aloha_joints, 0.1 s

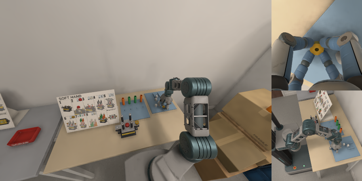R joints 69 -60 35 99 0 46 -9, 528 -220 38, 0 0 -100, 100 -1 0, 23, tips 0 -21 157, 22 0 157, 0 20 157, -20 0 157. Torso joints 587. Base. Camera 23 148 747, 73 -13 -67, -17 -99 0
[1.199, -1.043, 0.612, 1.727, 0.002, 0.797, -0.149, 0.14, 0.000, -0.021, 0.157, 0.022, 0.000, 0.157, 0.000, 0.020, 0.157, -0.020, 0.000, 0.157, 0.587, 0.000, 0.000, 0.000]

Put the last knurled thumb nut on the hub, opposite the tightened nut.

[1.188, -1.085, 0.504, 1.779, 0.003, 0.854, -0.105, 0.05, 0.000, -0.015, 0.154, 0.011, 0.000, 0.152, 0.000, 0.008, 0.152, -0.007, 0.000, 0.151, 0.587, 0.000, 0.000, 0.000]
